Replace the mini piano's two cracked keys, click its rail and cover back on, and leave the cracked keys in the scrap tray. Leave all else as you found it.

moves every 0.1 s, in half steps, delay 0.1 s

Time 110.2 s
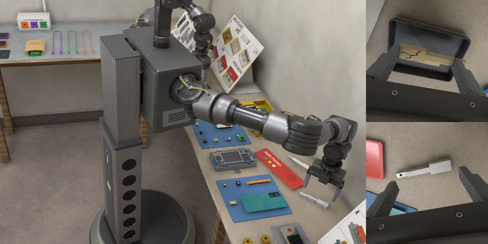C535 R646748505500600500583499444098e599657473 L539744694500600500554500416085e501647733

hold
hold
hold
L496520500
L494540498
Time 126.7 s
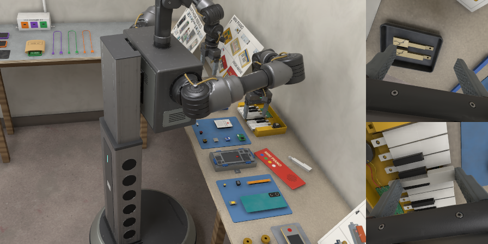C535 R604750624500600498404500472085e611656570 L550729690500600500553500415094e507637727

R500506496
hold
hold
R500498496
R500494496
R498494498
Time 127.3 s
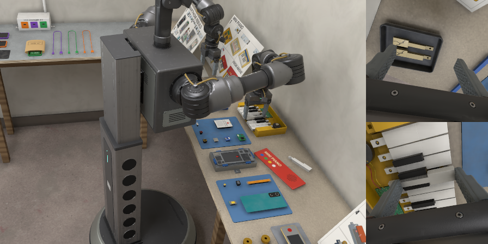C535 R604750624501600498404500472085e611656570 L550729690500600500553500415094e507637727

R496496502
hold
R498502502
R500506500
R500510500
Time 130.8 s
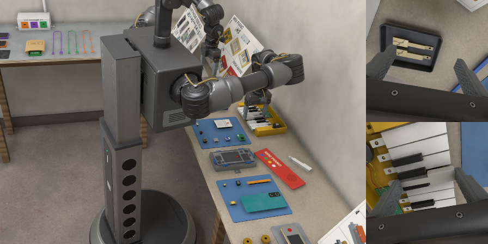C535 R603750624501600497404500472085e611657571 L550729690500600500553500415094e507637727

R504494494
hold
R502504494
R502508498
R502510498
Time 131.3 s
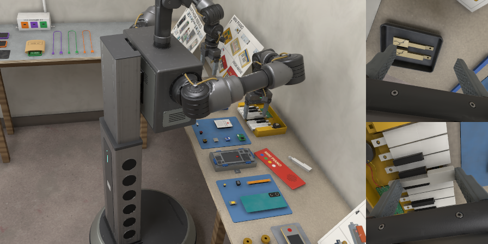C535 R604749624500600498404500472085e611656570 L550729690500600500553500415094e507637727

R500508498
hold
hold
R500500498e498490500
R500496498500498500500e498490500
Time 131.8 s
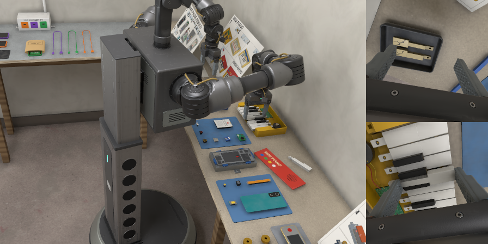C535 R604750624501600498404500472085e611657570 L550729690500600500553500415094e507637727

R502494498504498502500
R502494498508498502500
R500496498512500502500
R500498498512500502500
R500500498512500504500
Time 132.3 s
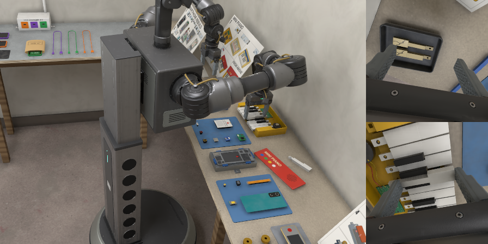C535 R604750624500600503404500471085e613656566 L550729690500600500553500415094e507637727

R500500498512500504500
hold
hold
hold
hold
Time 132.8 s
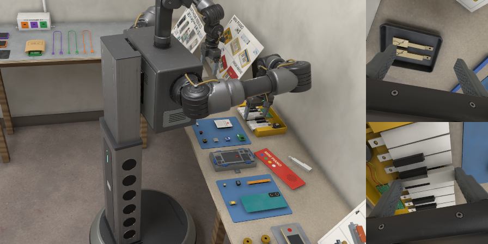C535 R604749623497599511404500471085e615658560 L550729690500600500553500415094e507637727

R500500498
R502502498
R502506498498498500500
R502508498
R500508498
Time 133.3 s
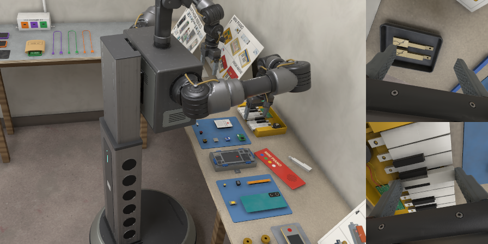C535 R604750623497599510405500470085e615658560 L550729690500600500553500415094e507637727

R500506498
R500504498
hold
hold
R500506498
R500508498500500498500
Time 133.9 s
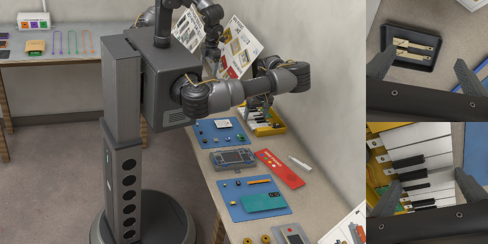C535 R604751623497599510405500470085e615659561 L550729690500600500553500415094e507637727

R500512498
R500510498
hold
R500504498
hold
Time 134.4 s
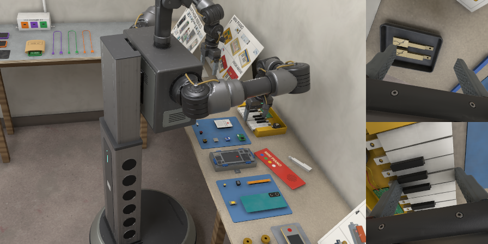C535 R604753623498599510405501470085e615660561 L550729690500600500553500415094e507637727

hold
R500504498500500502509
hold
hold
hold
R500492500
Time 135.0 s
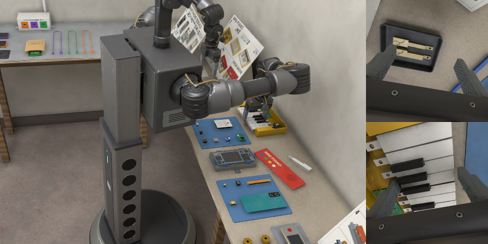C535 R604753623498599510405501470094e615660561 L550729690500600500553500415094e507637727

R500474500
R488454504498490500460
R464440507498468498460
R433446513496446498460e477444533
R405468520496432498460
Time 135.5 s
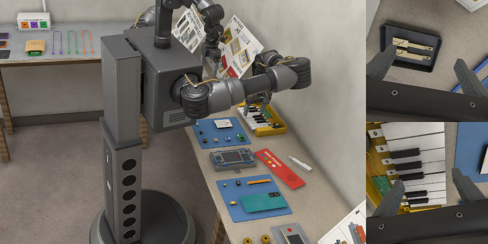C535 R600744624497600509409501458070e614655561 L550729690500600500553500415094e507637727

R387488525494428498467
R381498527496426498500
R381498525496426496500
R383500523496426496500
R381500525498424496500
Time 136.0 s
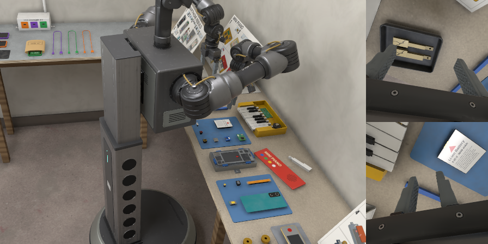C535 R572741630496600503451501413030e605648578 L550729690500600500553500415094e507637727

R379500527498424496500e426486587
R385502525498428496500e421484583
R395504524498434496500e423488573
R417512519500446498500e440502556
R445520514500460498500e456508540
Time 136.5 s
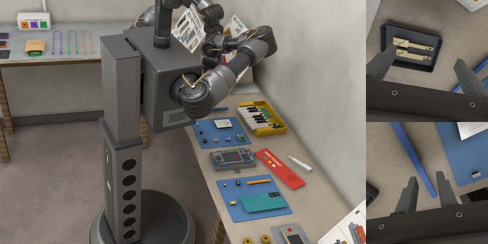C535 R544742636500600500510500401030e587645598 L550729690500600500553500415094e507637727

R474520507500476500500
R490512502
R498502500502498500500
hold
hold
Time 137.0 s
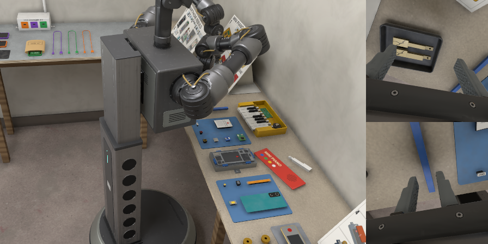C535 R539745638500600500525500403030e581646604 L550729690500600500553500415094e507637727

R512510502500500500500
R524520507
R530534509
R528542507
R518542505500498500500
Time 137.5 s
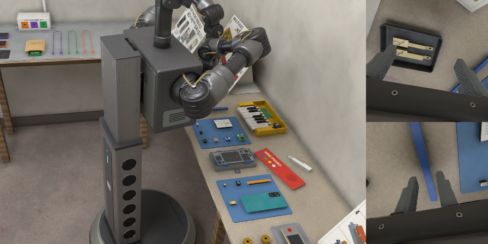C535 R543750639500600500525500403030e583649604 L550729690500600500553500415094e507637727

R506534502
R500522500
R498512500
hold
hold
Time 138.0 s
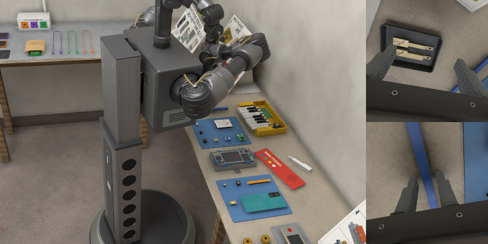C535 R545756639500600500526500403030e584655605 L550729690500600500553500415094e507637727

hold
R500500500500500500470
hold
hold
hold
hold
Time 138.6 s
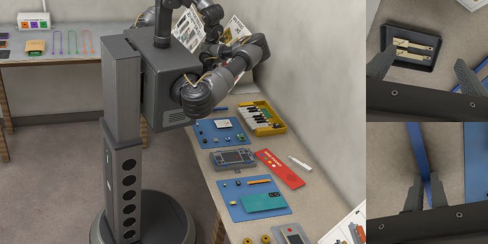C535 R545756640500600500526500403013e584655605 L550729690500600500553500415094e507637727

hold
R500496498
R500492498
R500484500
R500474500
R500464500
R500460500
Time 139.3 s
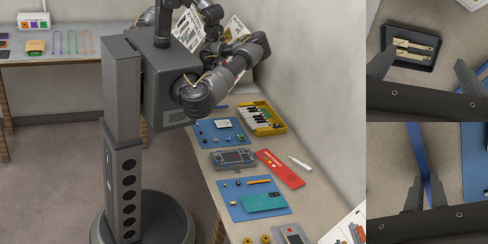C535 R545752639500600500526500403013e584653604 L550729690500600500553500415094e507637727

R500468498
hold
hold
hold
R518494501500512500500
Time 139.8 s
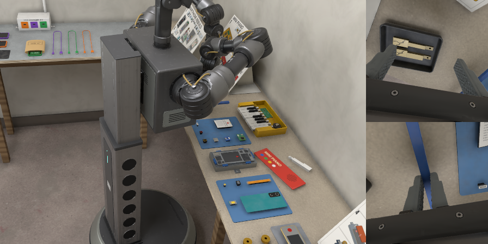C535 R545747639500600500526500403013e584648603 L550729690500600500553500415094e507637727

R536488497500524500500
R564480497500540500500e536484463
R586474494500552500500
R604470494500564500500
R612470493500568500500
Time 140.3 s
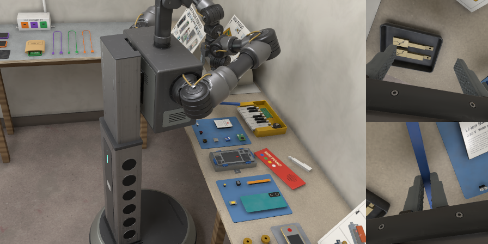C535 R559743639500600500496500400013e590646596 L550729690500600500553500415094e507637727

R616474493500570500500
R620478493500572500500
R620484491500572500500
R620488493500572498500e528502461
R620492493500572498500e521506469
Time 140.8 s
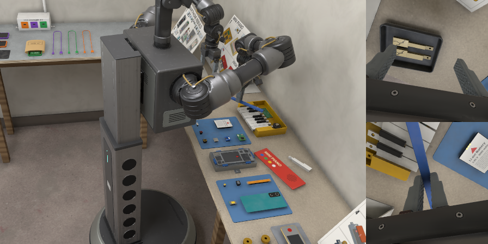C535 R588738637499600500440500420013e602646582 L550729690500600500553500415094e507637727

R618498495500570498500e517512479
R606514492500566500500
R588530494500558500500
R554542496500540498500
R524540499500524498500
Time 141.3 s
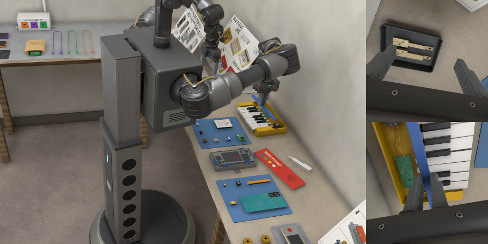C535 R613741635499600500407499464013e606651577 L550729690500600500553500415094e507637727

R504526500500510498500
hold
R498500500
hold
hold
R500508502
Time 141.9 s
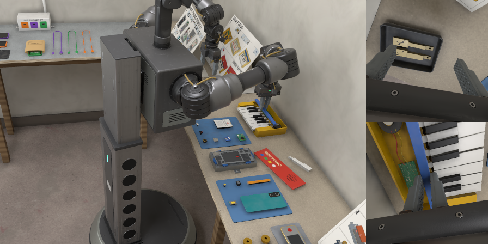C535 R615745635500600500404500471013e607655578 L550729690500600500553500415094e507637727

R498516502
R498520500
R500520500
R500518500
R500514500
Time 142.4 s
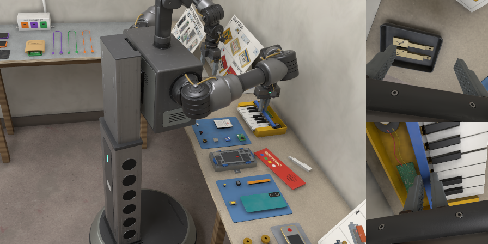C535 R615749635500600500404500471013e607658578 L550729690500600500553500415094e507637727

R500510500
R500508500
R500506500
hold
hold
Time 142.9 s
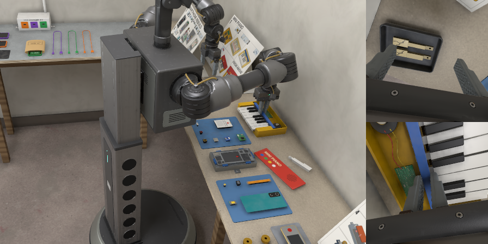C535 R615751635500600500404500471013e607659579 L550729690500600500553500415094e507637727

R498506500
R498512500
R498518500
R500524500
hold
R500522500500498502500
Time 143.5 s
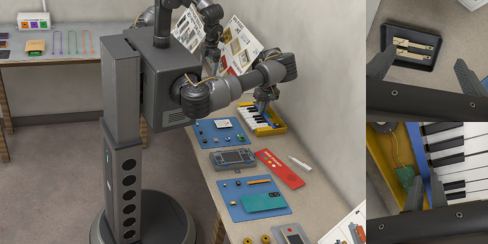C535 R615752635501600500404501471013e607660579 L550729689500600500553500415094e507637727

R500514500
R500504500
R500498500
R498492500
R498490500
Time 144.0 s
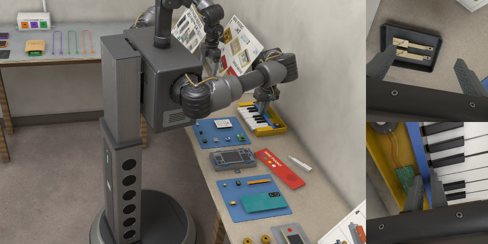C535 R615752635500600500404500471013e607660579 L550729690500600500553500415094e507637727

hold
hold
hold
hold
R500502500
R500506500
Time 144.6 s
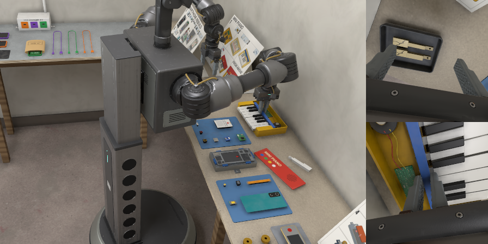C535 R615751635500600500405500470013e607659578 L550729690500600500553500415094e507637727

hold
R500500498500500500517
hold
hold
hold
